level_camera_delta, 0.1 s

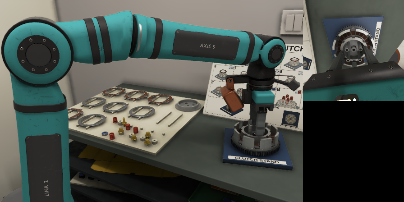R 289 376 694, 0 100 0, -10 0 -100, 58. Camera 1312, -2 37 93, 100 6 0

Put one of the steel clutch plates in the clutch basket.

R496471502
